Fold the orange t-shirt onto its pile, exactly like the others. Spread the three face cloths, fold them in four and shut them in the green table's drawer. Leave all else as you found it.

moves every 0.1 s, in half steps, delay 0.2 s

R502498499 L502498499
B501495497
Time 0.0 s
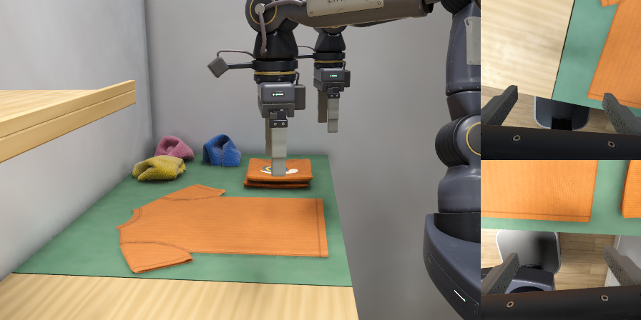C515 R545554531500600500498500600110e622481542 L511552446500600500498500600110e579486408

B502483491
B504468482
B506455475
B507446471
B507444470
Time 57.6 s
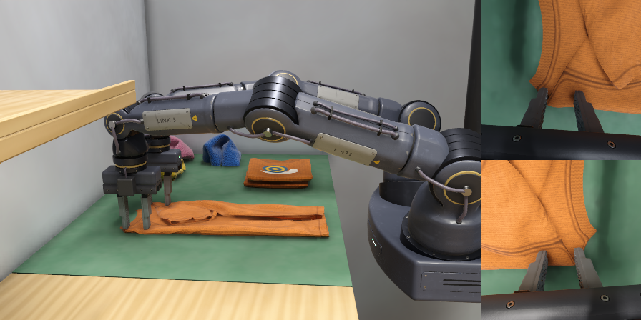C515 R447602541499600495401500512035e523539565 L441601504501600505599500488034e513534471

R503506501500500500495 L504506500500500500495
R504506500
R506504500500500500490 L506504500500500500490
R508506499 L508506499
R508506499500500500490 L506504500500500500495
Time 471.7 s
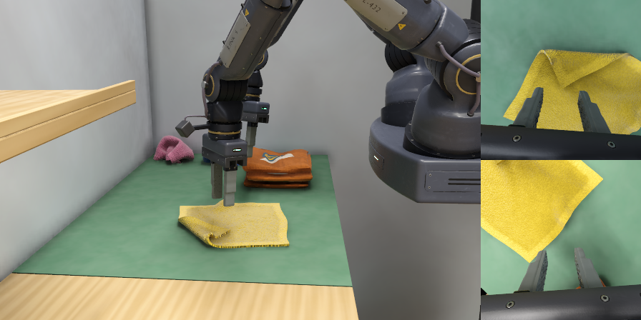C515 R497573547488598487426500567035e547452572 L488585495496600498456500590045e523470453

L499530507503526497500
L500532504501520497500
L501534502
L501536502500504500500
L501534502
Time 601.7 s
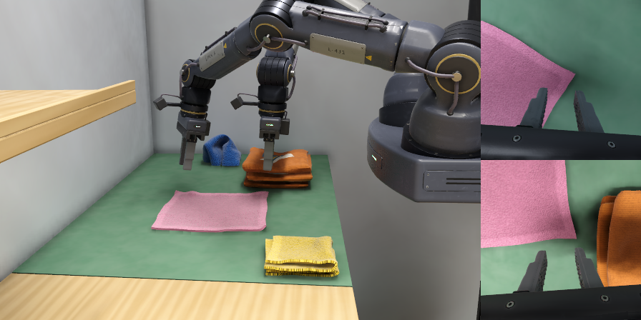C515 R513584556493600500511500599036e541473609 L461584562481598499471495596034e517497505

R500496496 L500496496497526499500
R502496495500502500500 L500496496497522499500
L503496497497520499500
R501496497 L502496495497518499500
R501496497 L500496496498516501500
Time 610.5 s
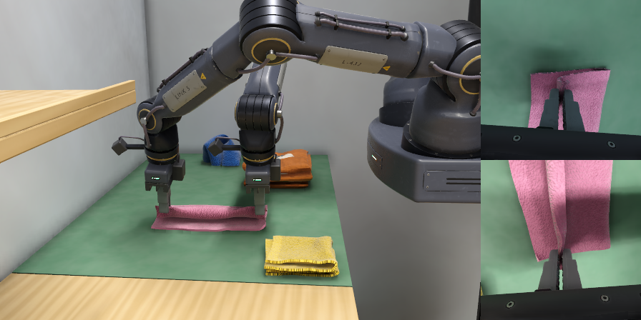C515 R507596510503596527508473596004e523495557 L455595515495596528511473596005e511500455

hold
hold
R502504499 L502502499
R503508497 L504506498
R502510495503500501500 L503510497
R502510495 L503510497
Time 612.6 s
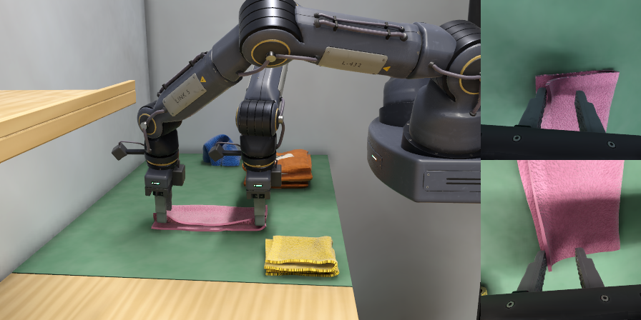C515 R507598508502597526508474596037e522497555 L455598513494596526511475596036e510501456

R502484495492500501504 L501484497492504501504
R502478495490500502500 L500478496490506502500
R500474496489500500500 L501474493488506503500
R500472496489500500500 L501472493488508503500
R502474495490500502500 L502474495489508500500
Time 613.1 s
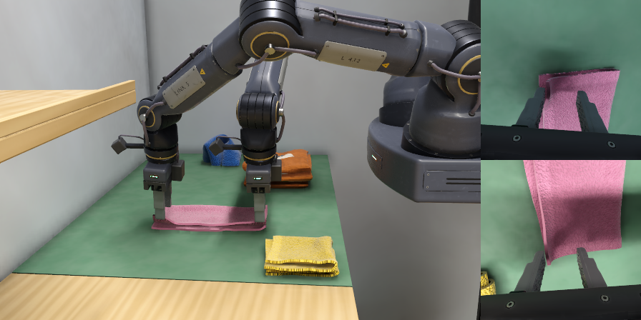C515 R507595506501598520508480598041e522494558 L455595512494598520514481597040e511497458

R502478495492500501500 L502478495492506501500
R501484497494500500500 L500484496494504500500
L502490499
hold
hold
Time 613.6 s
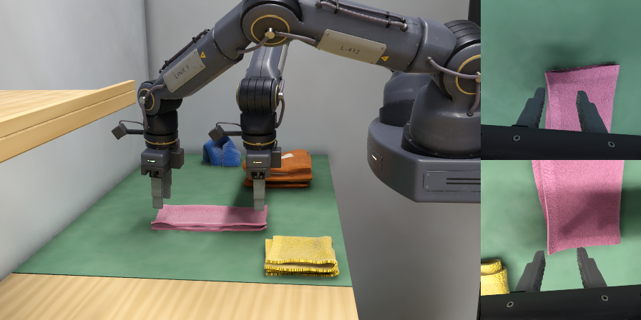C515 R507589505501599512508488599041e523491563 L454589510494599512520489597040e511492460

hold
R498494512498502501500 L501498502498508501500
R496488523496502502500 L502496504498516501500e497514497
R494486533495502504500 L502494506500520500500
R493484535495500504500 L502494504500522500500
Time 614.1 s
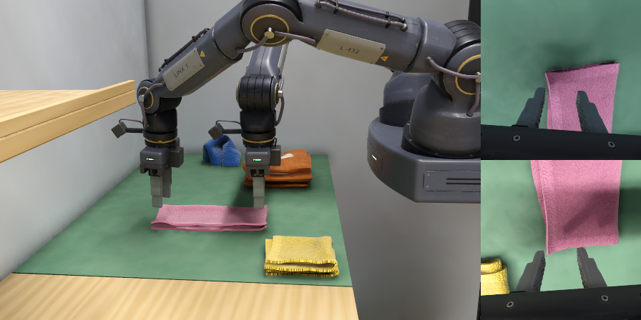C515 R506589506500599511509489599041e523490564 L454589510495599512524490597040e511492460

R492482540495500504500 L500494504500526500500
R491482541495502504500 L500492506500528500500
R490482545495502504500 L502492506499530498500
R492480544493502505500 L502492506499530498500
R491480547494502507500 L500494506499532498500
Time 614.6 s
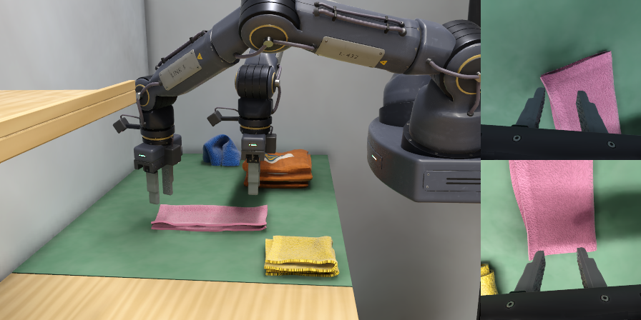C515 R504584516497600506510494599041e525485575 L454587512498599513546490588040e511495460

R491480547496502506500 L500494506500532500500
R490480549498502505500 L500494504500532500500
R491482547497502503500 L500492506497532499500
R492484544497500503500 L500494506497532499500
R491484542500500504500 L501496508498530501500
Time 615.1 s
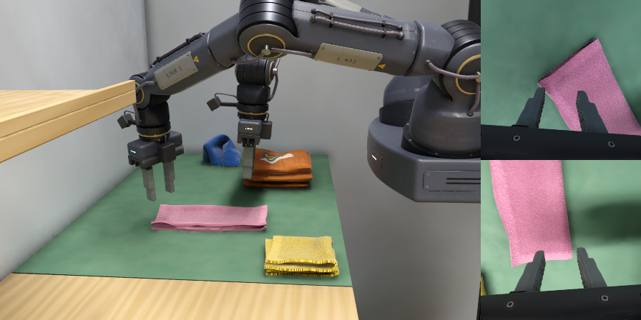C515 R501579529492600502512499599041e529479588 L454586513503599512569489572040e510498461

R492484540500500506500 L500496506498530501500
R493486542 L500496506497530499500
R494488543500500504500 L503496507497532499500
R492486544500500504500 L501496508498532501500
R493486542502500504500 L499496509498532501500
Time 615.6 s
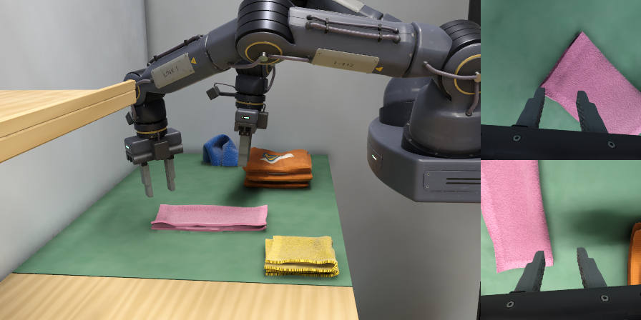C515 R498576540488599501512501599041e534475598 L453585515507599508587490549040e509500465

R493486542502500506500 L501498508497534499500
R493488542 L502498510497534499500
R493488542500500504500 L501496508497532499500
R494488539500500504500 L501498508497532499500
R495490536502500506500 L501498508498530501500
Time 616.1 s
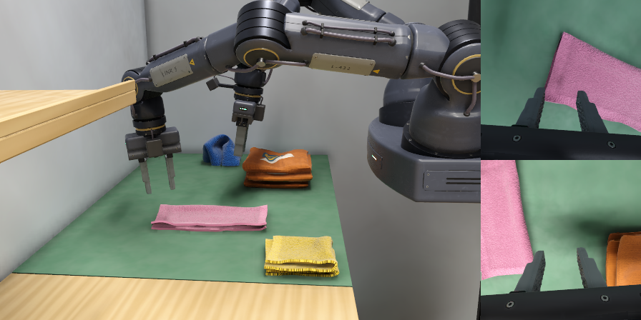C515 R496573552484599502512500599041e540472605 L453585517509600504597490520040e509503470

R496490532 L500496506498526501500
R496492528502500504500 L502496504498522501500e498514512
R496492523 L502498504498518501500
R499494518 L502500504498512501500
L501498502500506500500
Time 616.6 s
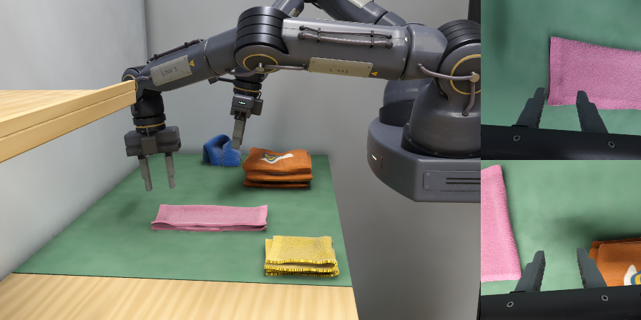C515 R494570561480598502512500599041e545469610 L453585519510600500599490496040e509505475

hold
hold
L504498498500500500500
hold
hold
hold
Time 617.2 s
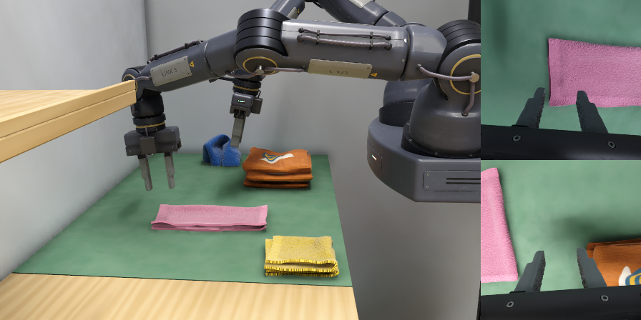C515 R494570562480598502512500599041e546469612 L453584520510599499599490492040e509506476

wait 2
L504512498
L503528501499500498500
L503542501498498496500
L502546504501498497497
L503550503501498497500
L503546501
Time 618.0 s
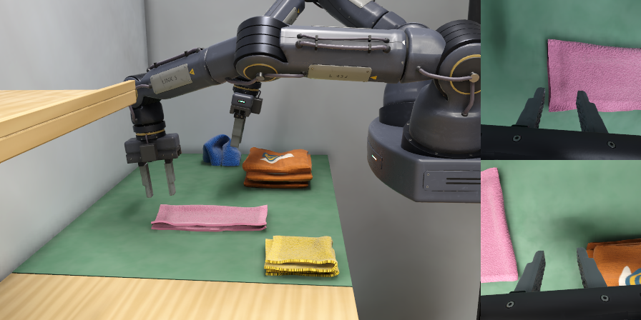C515 R494570562480598502512500599041e546469612 L453590520511599499599488492040e508510478

L503538503499498498500
L503528501
L503514501
L502504499500500500500
hold
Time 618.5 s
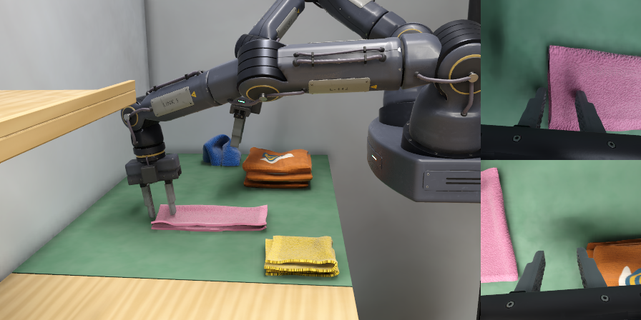C515 R494570562480598502512500599041e546469612 L453601521514599499599486494037e509519483

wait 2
L504500498
L504502498
L504502498
L504502498
L504502498
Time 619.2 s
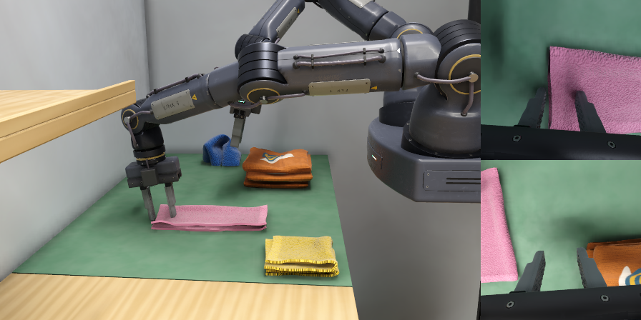C515 R494570562480598502512500599041e546469612 L453602521514599499599486494038e509520483

L504504498
hold
L504504498500500500495
hold
L506504498500500500490
L508504499
L508504499500500500494
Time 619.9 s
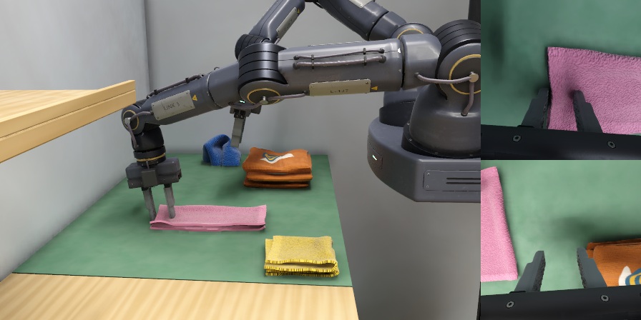C515 R494570562480598502512500599041e546469612 L453603521514599499599486494028e509520483

L508502499
L507504497500500500495
L507504497
L507504497500500500494
hold
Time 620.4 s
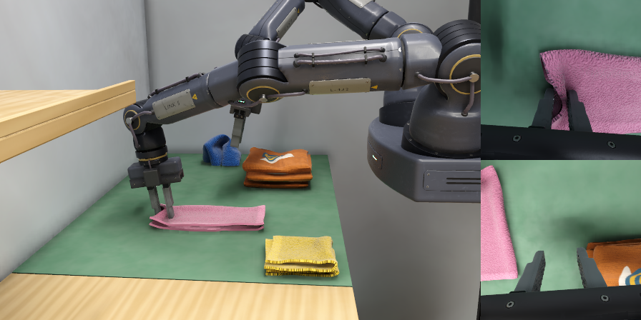C515 R494570562480598502512500599041e546469612 L454602521514599499599486494017e509519482

L507504497501500502496
L507504497
L507506497500500500495
L507504497500500500495
hold
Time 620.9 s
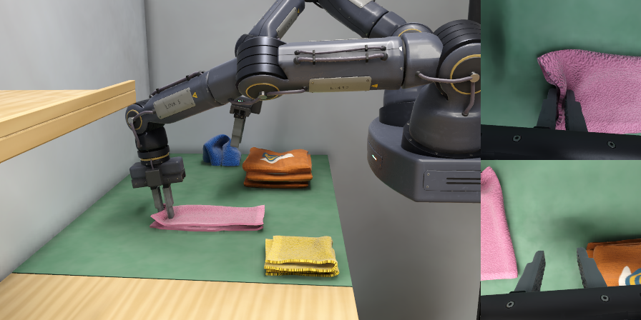C515 R494570562480598502512500599041e546469612 L455602521513599499599487494008e509517480

L507504497
hold
hold
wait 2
L513490499501502502500
L523472497500502504500
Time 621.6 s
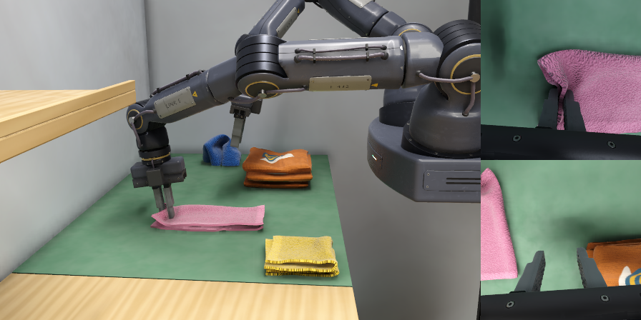C515 R494570562480598502512500599041e546469612 L456602520513599499599487494007e508516479

L529460497500500506500
R504498498 L529454497501500508500
L530454499500502511500
L532458498500502511500
L535464497502500510500
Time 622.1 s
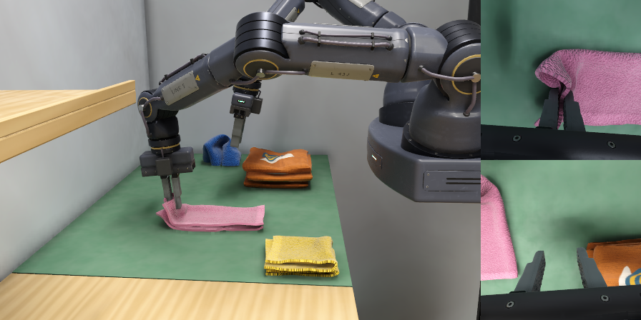C515 R494570562480598502512500599041e546469612 L461595520509600499599491493006e508505472

L537466496503500512500
L540466497501500513500
L542468498501502513500e517452478
L544474497502502514500e518454480
L544484497502502514500e518458486
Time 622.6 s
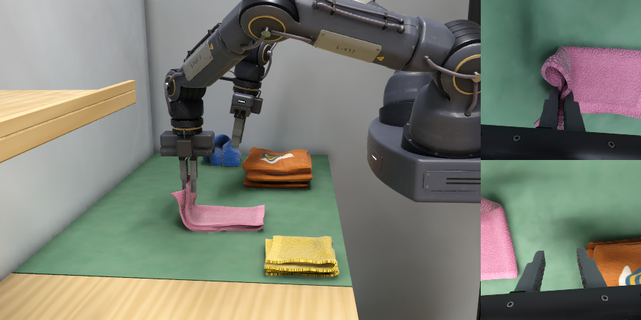C515 R494570562480598502512500599041e546469612 L470586520498600500600502492006e512490464

L546494496502500514500e517462493
L548504496500500517500e515466500
L549512498500502517500
L546518496502502514500
L544522497502502514500
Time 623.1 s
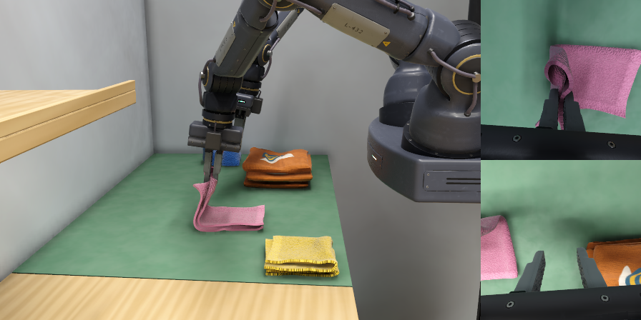C515 R494570562480598502512500599041e546469612 L481583519484599501598516491006e517478461

L542526496502500514500
L542528496502500514500
L540528497501500513500
L542526498501502513500
L540522499502502514500
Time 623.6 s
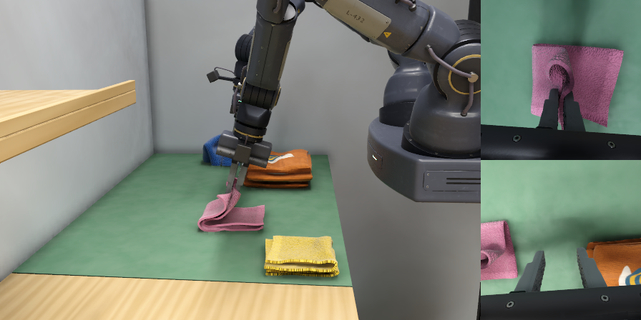C515 R494570562480598502512500599041e546469612 L493589518471596502595529491006e519473466

L527514498
hold
hold
hold
hold
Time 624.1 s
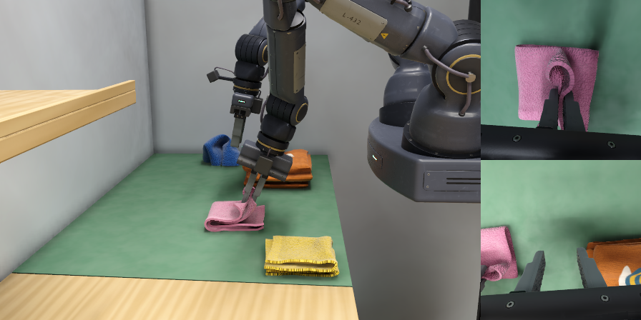C515 R494570562480598502512500599041e546469612 L500594518463593503592537490006e518475471

L504500498501500502500
L506502500
L508504499
L510504498501498502500
L510504498
L508502499
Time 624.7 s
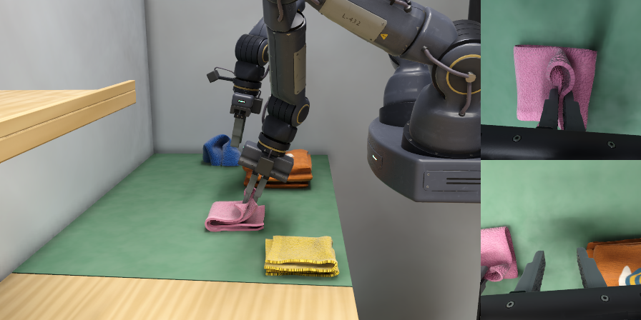C515 R494570562480598502512500599041e546469612 L501595518463593504592537490006e517476471

L506500500
L506498498502500499504
L506498498
L504498498499500498514
L504498500499500498500
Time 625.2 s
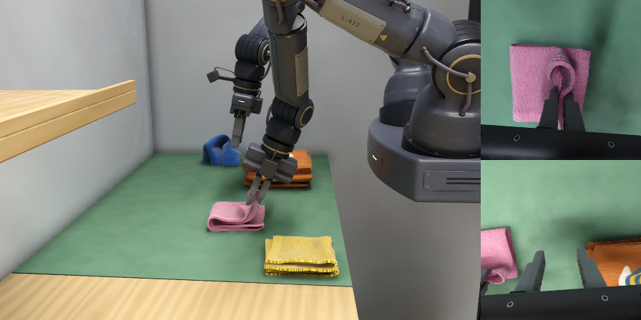C515 R494570562480598502512500599041e546469612 L503595518463593504592537491006e517477471

L504498500499500498517
L506498498501500497500
L504498498500500496509
L504498498
L504498500498500496506
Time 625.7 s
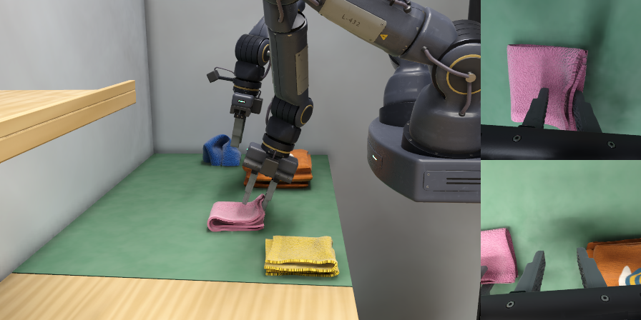C515 R494570562480598502512500599041e546469612 L503595518465594504593535491031e517476471

L506498500500500496500
L506496500500500496503
L507494497500500494500
L508492499500500494503
L510488498499500492500
